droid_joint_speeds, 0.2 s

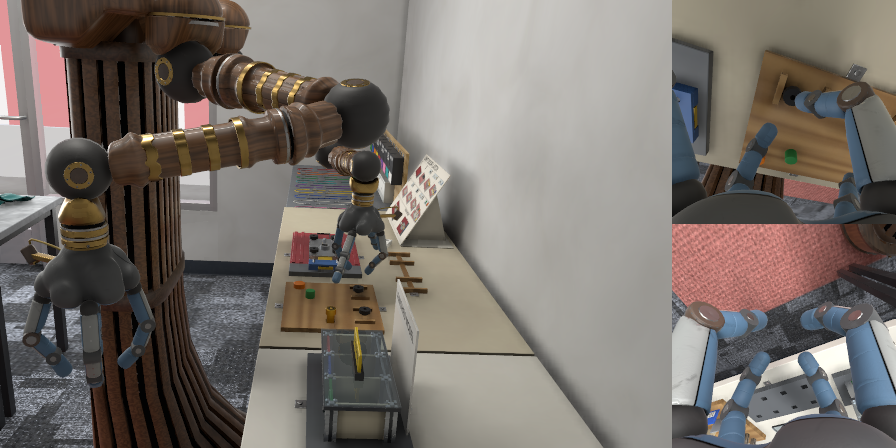R joints 37 87 103 122 100 81 0, 48 -721 198, 0 0 -100, 94 34 0, 60, tips 0 -40 179, 40 0 179, 0 40 179, -40 0 179. L joints 33 55 -98 117 -125 99 57, 487 -2 83, -1 1 -100, 89 -45 -1, 38, tips 0 31 177, 146 0 158, 0 -26 177, -142 0 162. Torso joints 464. Base. Camera 349 -1459 644, 5 96 -29, 100 -3 5

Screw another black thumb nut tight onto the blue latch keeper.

[0.00, 0.00, 0.00, 0.01, 0.00, 0.00, -0.01, 0.69, 0.000, 0.000, 0.000, 0.000, 0.000, 0.000, 0.000, 0.000, 0.000, 0.000, 0.000, 0.000, -0.07, -0.15, 0.02, -0.16, -0.17, -0.03, 0.79, 0.77, 0.000, 0.027, 0.014, 0.007, 0.000, -0.009, 0.000, -0.052, 0.025, -0.005, 0.000, -0.002, -0.001, 0.000, 0.000, 0.00]
